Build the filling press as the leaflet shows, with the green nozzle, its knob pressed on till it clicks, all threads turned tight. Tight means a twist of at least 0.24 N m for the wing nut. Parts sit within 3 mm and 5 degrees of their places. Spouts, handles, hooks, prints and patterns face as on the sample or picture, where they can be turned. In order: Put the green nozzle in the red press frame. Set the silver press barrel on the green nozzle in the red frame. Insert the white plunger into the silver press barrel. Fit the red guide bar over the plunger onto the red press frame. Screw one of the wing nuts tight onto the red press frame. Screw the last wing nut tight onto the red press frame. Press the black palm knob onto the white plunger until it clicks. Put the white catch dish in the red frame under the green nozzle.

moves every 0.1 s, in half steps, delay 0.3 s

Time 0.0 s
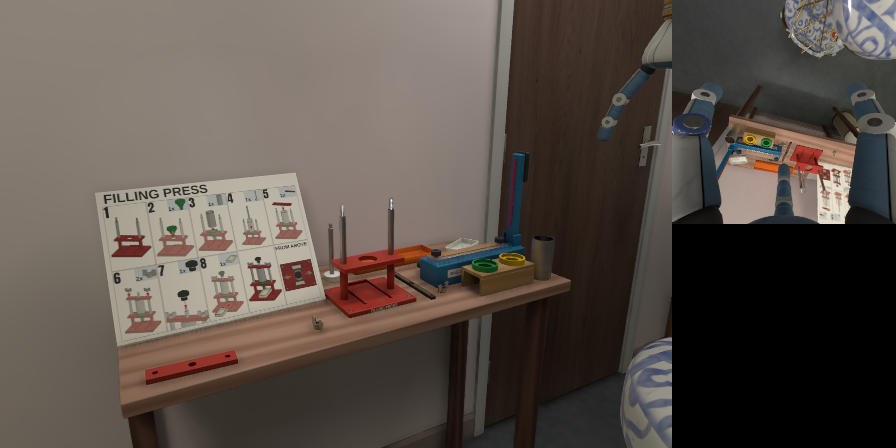C515 R615515413500600500402500478142t500418647i571541647m429541647e617435334

hold
B502500500
B508501500
B516502500
B523503500
B529504500
B535504499
B539505499
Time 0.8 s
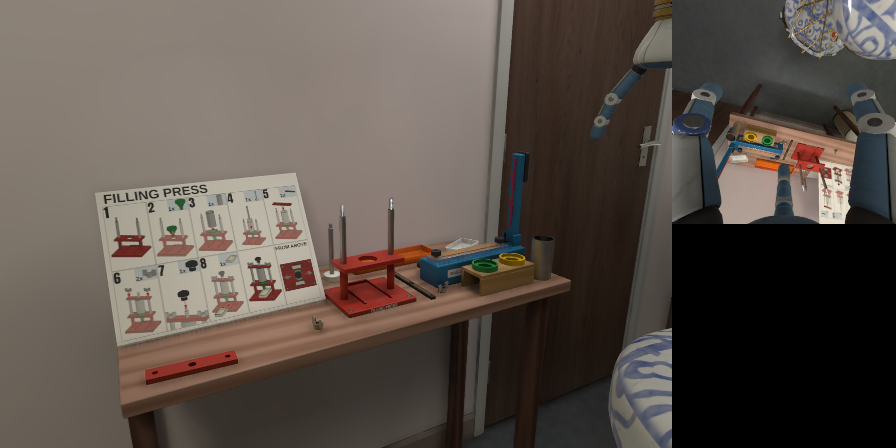C515 R613515418500600501402500478142t500418647i571541647m429541647e616435337

B542505500
B544505500
B545505500
B544506499
B541505499
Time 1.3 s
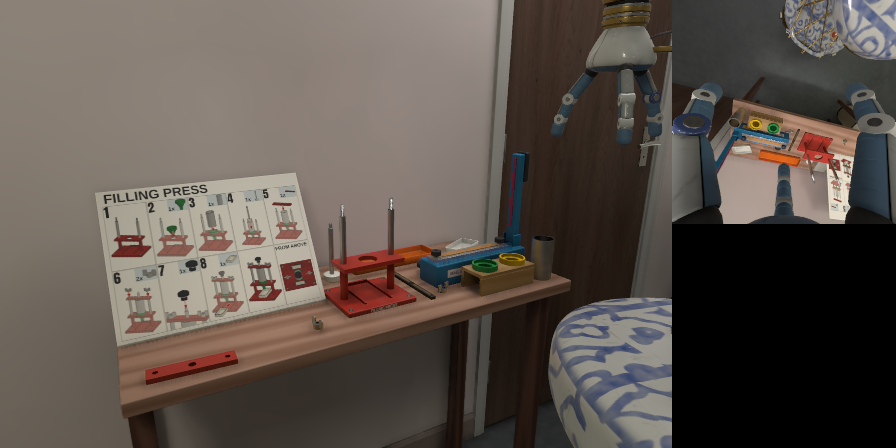C515 R607515438500600501402500478142t500418647i571541647m429541647e609435356

B537505500
B533504500
B527503500
B520502500
B513502500
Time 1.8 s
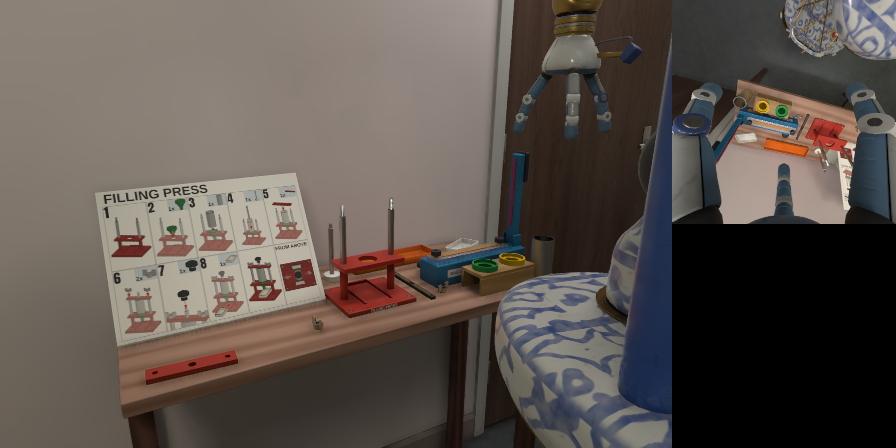C515 R599515460500600500402500478142t500418647i571541647m429541647e601435378

B506501500
hold
hold
hold
hold
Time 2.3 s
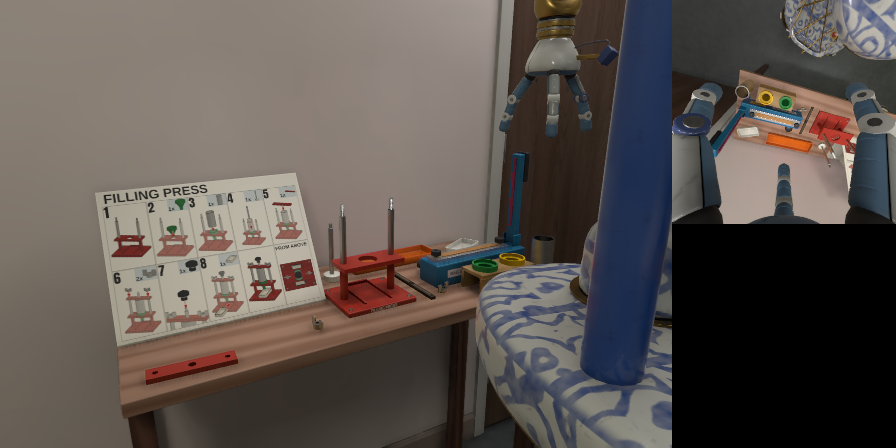C515 R597515468500600500402500478142t500418647i571541647m429541647e598435388

R494520507500512500500t500505500i496498500m504498500
R486544514500528500500t500510500i491495500m509495500
R479566522500542500500t500511500i490494500m510494500
R474580526500550500500t500510500i491495500m509495500
R470590527500556500500t500507500i491495500m509495500
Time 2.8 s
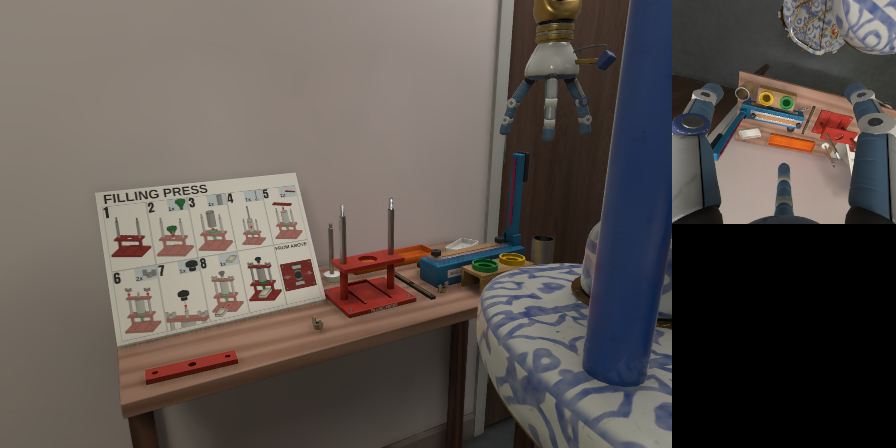C515 R596518468500600500401500485142t500421647i568539647m432539647e597435389

R469594530500558500500t500506500i491495500m509495500
R469594530502560499500t500505500i491495500m509495500
R471592529502560499500t500506500i491495500m509495500
R471592529502560499500t500507500i491494500m509494500e436542567
R469594530503558501500t500508500i491494500m509494500e436548567
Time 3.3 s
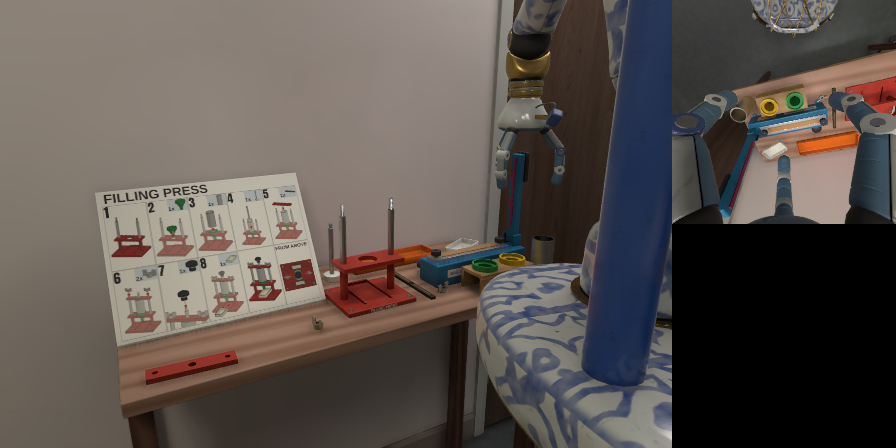C515 R588542476500600499406500535109t500435647i553531647m447531647e583438404

R470590527503554501500t500508500i490494500m510494500
R476580525502548499500t500508500i491495500m509495500
R483562518502530499500t500508500i495498500m505498500
R491544506503512501500t500508500i497498500m503498500
R498522501501504502500
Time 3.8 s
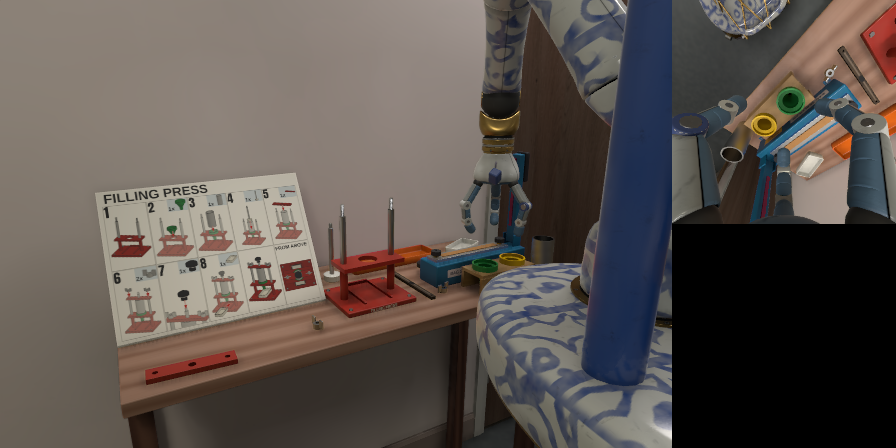C515 R580568484501600499439501579081t500446647i540523647m460523647e566450423

Rt500508499i487492497m513492497
Rt500502500i499500500m501500500
Rt500505499i496498499m504498499
R502502499t500501500i505503501m495503501
R500516500i504502500
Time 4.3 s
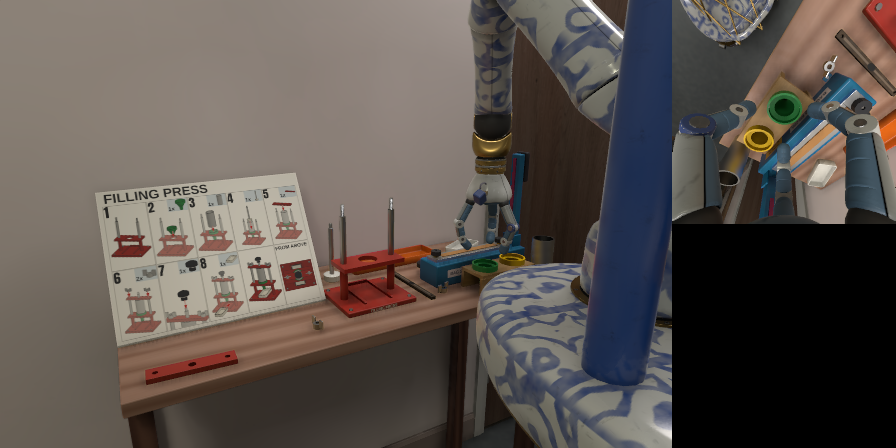C515 R578576485500600499447501585057t500458647i530517646m470517646e562456430

R498530501
R498538501m498501500
R500540500503500501500
R500530500
R500520500
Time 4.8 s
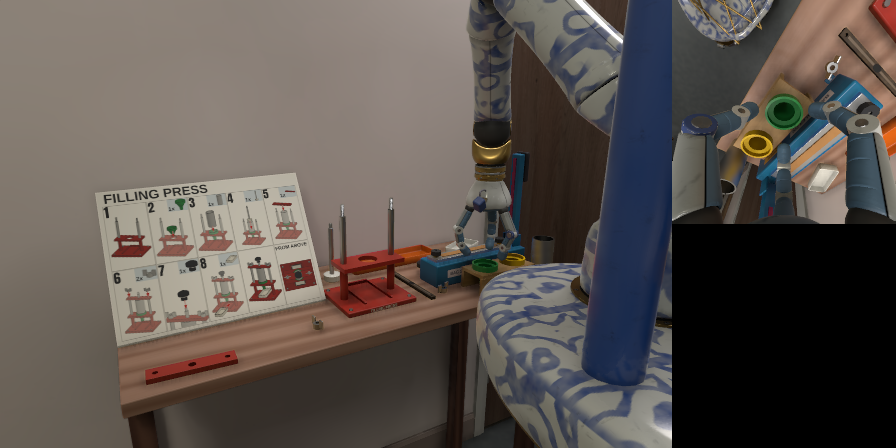C515 R578582485500600499447501585064t500459647i535520646m466520647e562459433

R500510500
hold
hold
Rt500503500i498499500m503499500
Rt500505500i496498500m504498500
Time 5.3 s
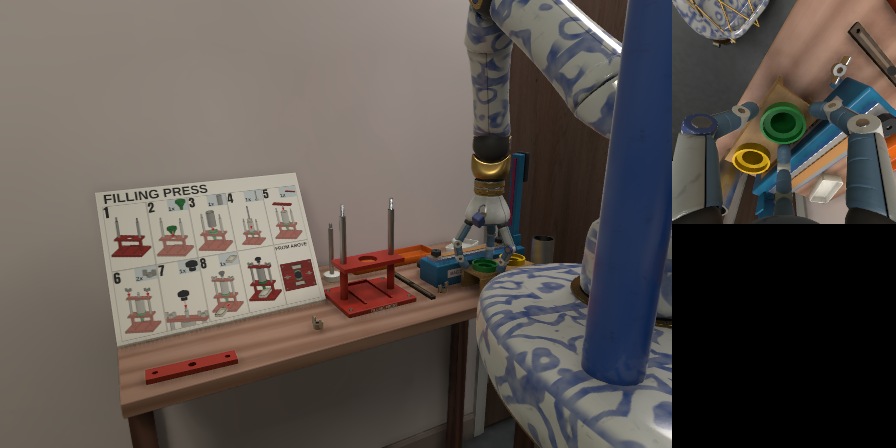C515 R578587486500600500447500585065t500459647i535520646m465520647e562461436

Rt500505500m504497500
Rt500505500i496498500m504497500
Rt500505500i496498500m504497500
Rt500505500i496498500m505498500
Rt500501500i496498500m501500500
Rt500499500i496498500
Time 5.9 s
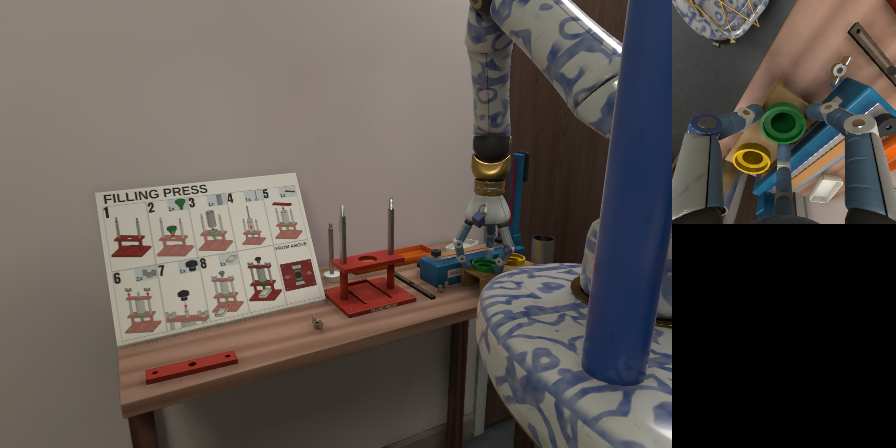C515 R578587486500600500447499585054t500465647i531518646m470517647e562461436

Rt500504499i496498499m505496498
Rt500512497i489494496m514491495
Rt500518494i482490492m521488491
Rt500518494i481489492m522487491
R500496500
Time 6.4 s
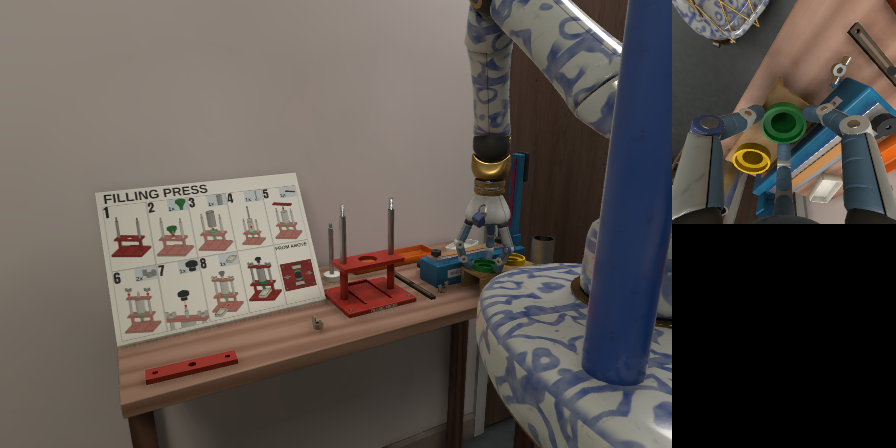C515 R578587486500600500447499585050t500467647i528516647m471517647e562461436

R500480500
R500462500i481489492e495484476
R499450498
R497446497
R491438493
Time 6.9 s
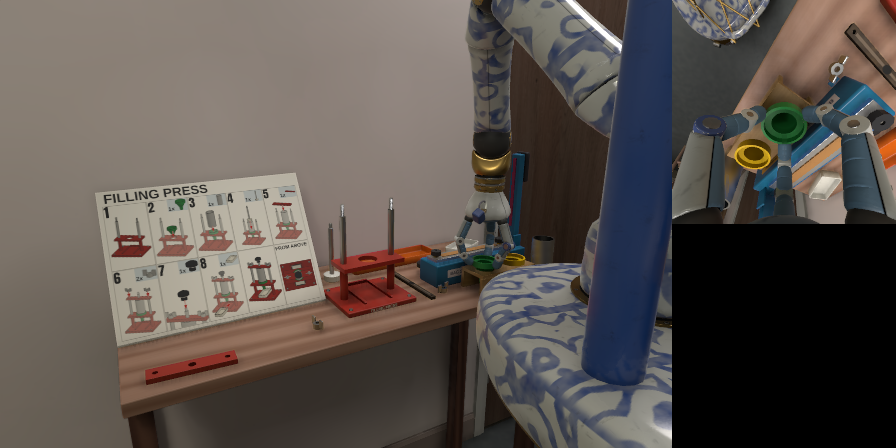C515 R578582486500600501447499585047t500469646i527516646m473517646e562459433

R479430485
R458430472499502498500
R439432462499504498500t500517494m520486491
R430438460
R428442460498502501500e500474437
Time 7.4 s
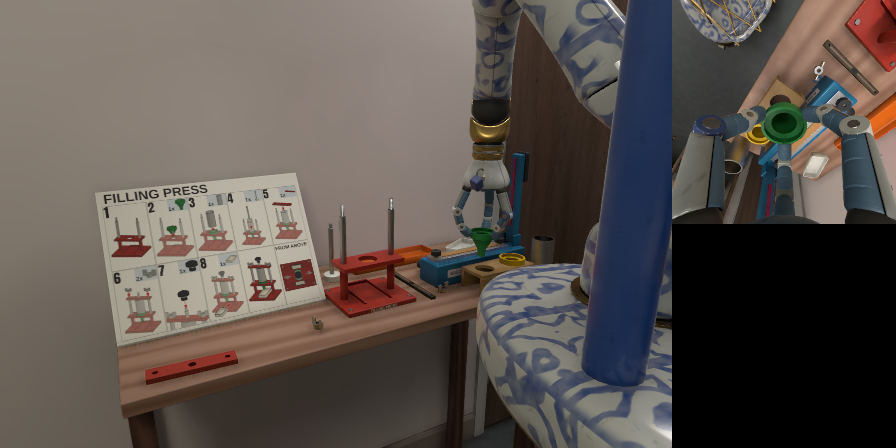C515 R574567483500600501447499585047t500469646i527516646m473517646e563452424

R424440466498504501500e499480444
R420440472
R417440482
R416440491500502500500
R418440499
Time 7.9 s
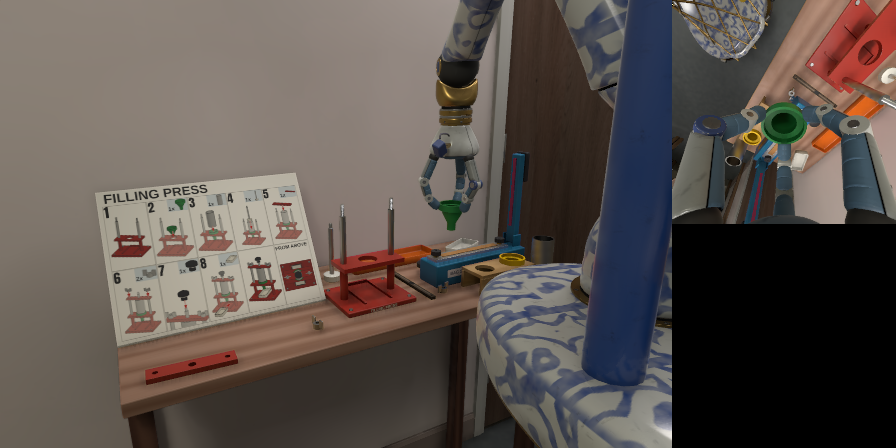C515 R554549472500600501450500587047t500469646i527516646m472517646e563444405

R417442508498502501500
R420446515499502503500
R425456517501502502500
R436486517500502500500e456528514
R448520517500504500500m520485491e453532517
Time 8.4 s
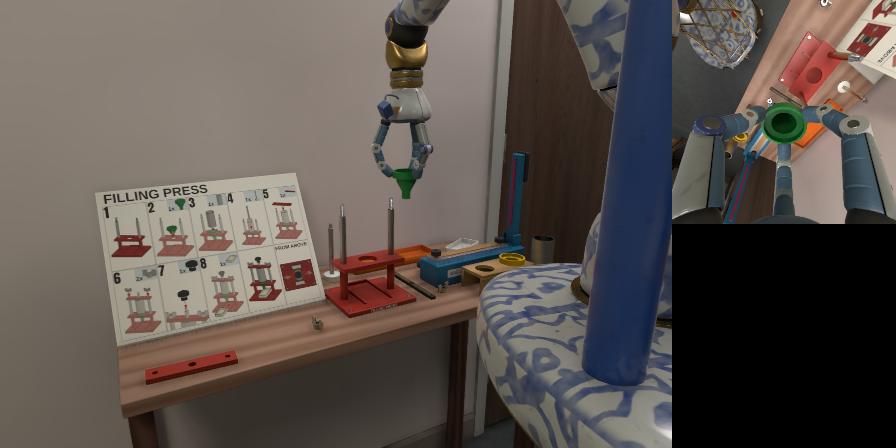C515 R531532471501600500452500588047t500469646i527516646m472517646e560443399

R462556513e459530517
R476582510501502502500e462530518
R487598505501502502500
R494602502501502502500
R498598501501502502500
